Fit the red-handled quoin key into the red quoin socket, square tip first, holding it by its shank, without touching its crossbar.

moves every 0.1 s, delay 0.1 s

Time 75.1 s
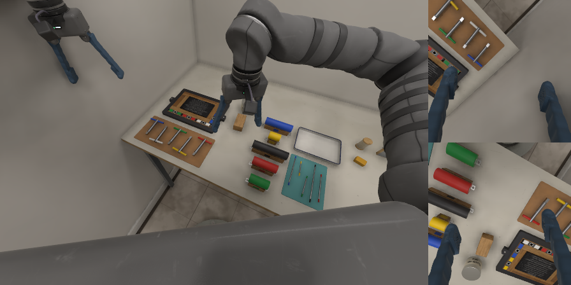C556 R518593330500600500401500483124e601542327 L409572362500600500401500483124e372523289

hold
R499501500498500504500
R499504501494499511500
R499506501490499520500
R500508501487500528500
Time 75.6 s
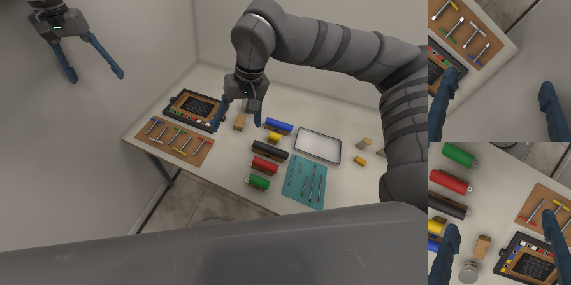C556 R518593331493600496402493483124e603544326 L409572362500600500401500483124e373523289

R500508500485501535500
R502506499485503540500
R503504499485506543500
R504501499486510544500
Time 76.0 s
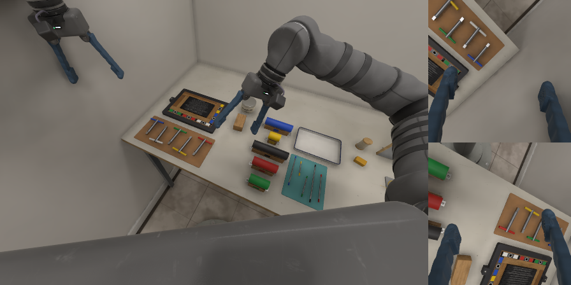C556 R518596330456588480412453488124e618560314 L409572362500600500401500483124e372523289

R503499499486514543500
R501498500485518541500
R498498502483521539500
R495499505481524537500
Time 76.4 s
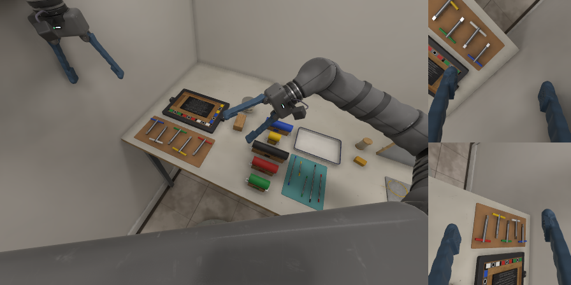C556 R518596330418553478444418510124e633573293 L409572362500600500401500483124e372523289

R493502508479527533500
R490505511476528529500
R489509514472529525500
R487512516469529522500
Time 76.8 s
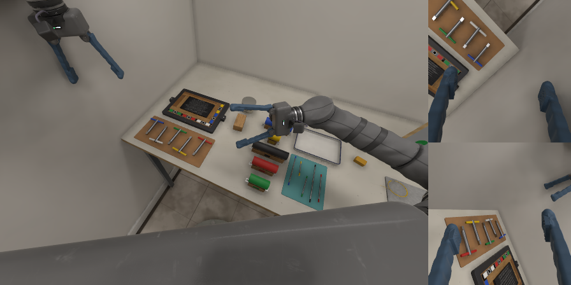C556 R516596332401517497484411542124e638581276 L409572362500600500401500483124e372523289

R487514518467528519500
R487515519466526516500
R487516518466523513500
R488516516468520511500
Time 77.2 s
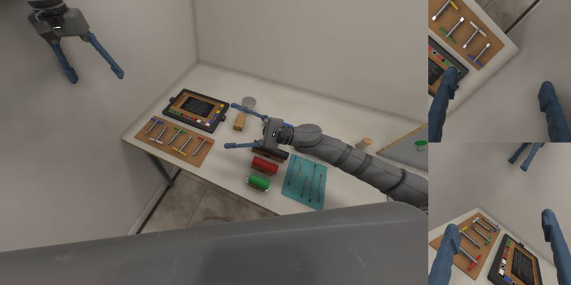C556 R512601338403500525518433572124e636592266 L409572362500600500401500483124e372523289

R488515515469517509500
R488514514470515508500
R487514514470514507500
R487514512470513506500
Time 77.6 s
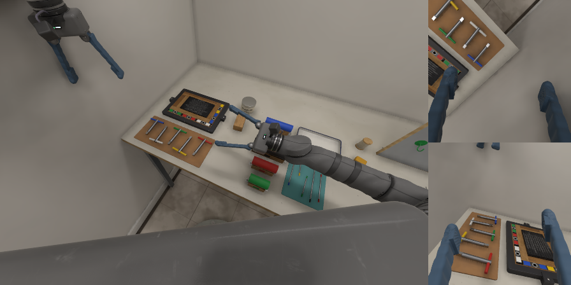C556 R508606343410502543539464585124e634595266 L409572362500600500401500483124e372523289

R487514512470512506500
R488514510470511505500
R486514510468510505500
R485515509465510504500
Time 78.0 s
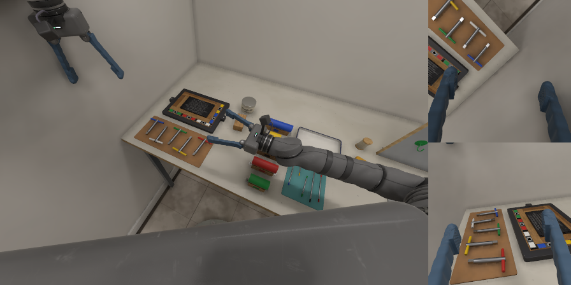C556 R503610347415512552552497585124e633593275 L409572362500600500401500483124e372523289

R482515509461511504500e486489540
R481516508458512503482e482489542
R480517506456512502500
R481516505455512500463
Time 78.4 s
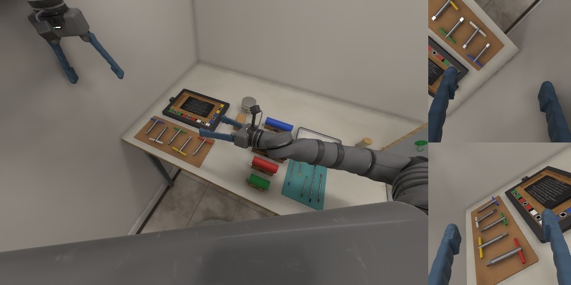C556 R497615350421531553561535571124e629589287 L409572362500600500401500483124e372523289

R482515503455513497500
R484514502455514494460
R486512500456515491460
R488511500457516488461
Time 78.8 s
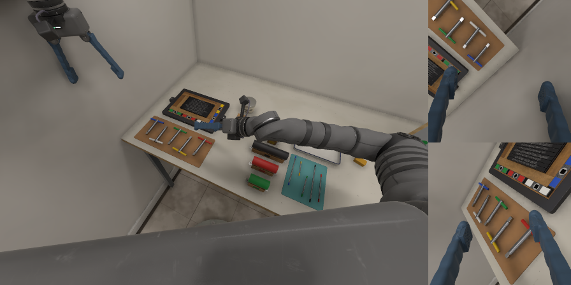C556 R492620352430557543571561535076e620585302 L409572362500600500401500483124e372523289

R491510499459517484500
R493508498461518481500
R495507498463518477500
R496505497465519474500
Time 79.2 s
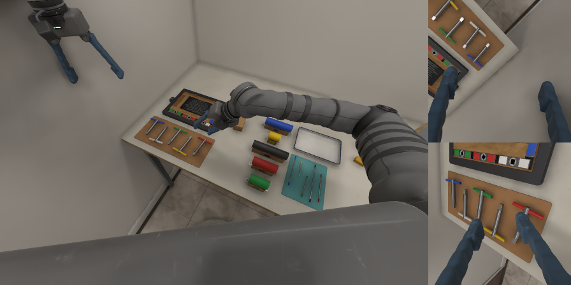C556 R489623352448582522583555492050e606576318 L409572362500600500401500483124e373523289

R498503497468519473500
R499502496472519473500
R500501496477517475500
R499500497483514479500
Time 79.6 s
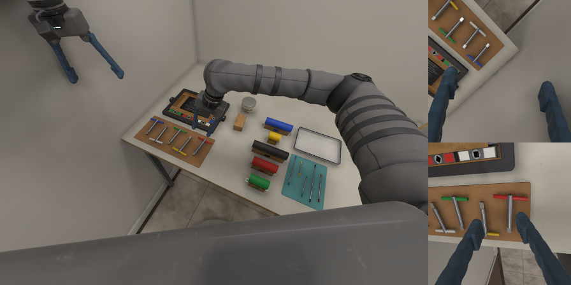C556 R488625351477597498589520459050e586562331 L409572362500600500401500483124e373523289

R499499498489509486500
R500499499494505492500
hold
hold
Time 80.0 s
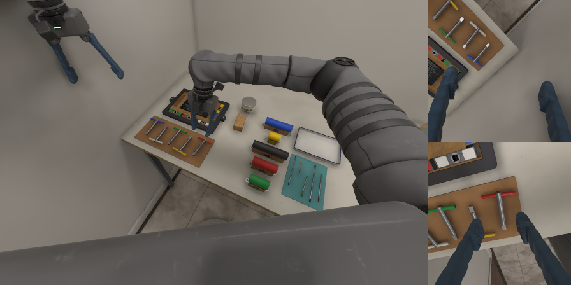C556 R488625351491599487586500448050e573555335 L409572362500600500401500483124e373523289

hold
R500502499500500500479
R499509497498500501500
R498519495496500503500
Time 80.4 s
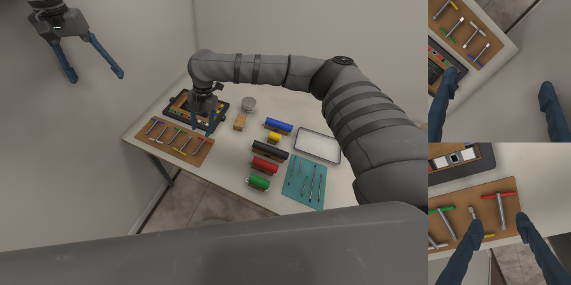C556 R488625351492599486586500448050e573554335 L409572362500600500401500483124e372523289

R497527494494501504500
R497533493493501504500
R496535493495501504500
R497536493497500503500
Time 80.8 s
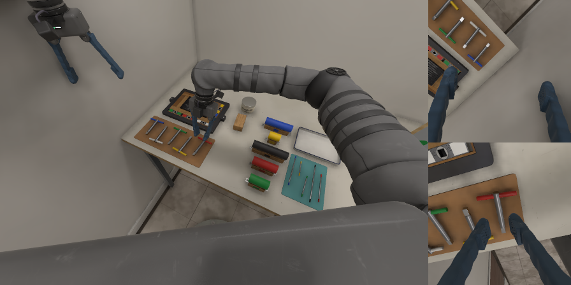C556 R487634349488597480585499448029e573561334 L409572362500600500401500483124e372523289

R497532494
R498526495
R498516497
R499508499500500500500
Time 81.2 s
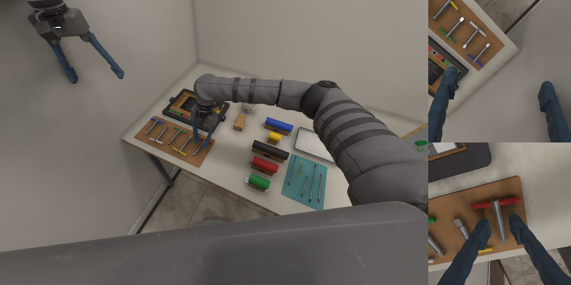C556 R486644347486597478585500448029e572569333 L409572362500600500401500483124e372523289

R500503500
hold
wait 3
R501501500
R501502500
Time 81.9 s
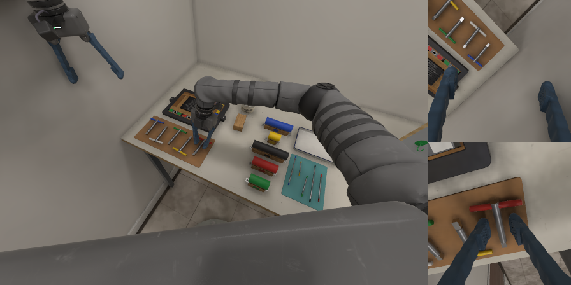C556 R486645347486597478585500448029e572570332 L409572362500600500401500483124e372523289

R501503500
R500504501
R500504501
R500504500
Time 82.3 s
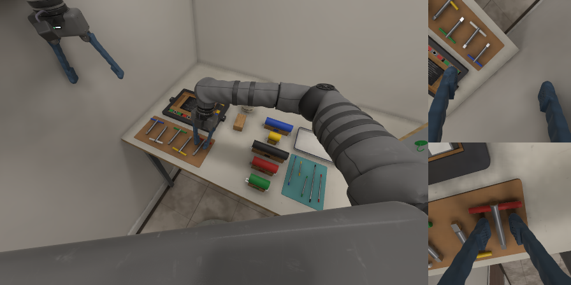C556 R486646347486597478585500448029e572570332 L409572362500600500401500483124e372523289

R500504500
R500504500
R500504500
R500500500
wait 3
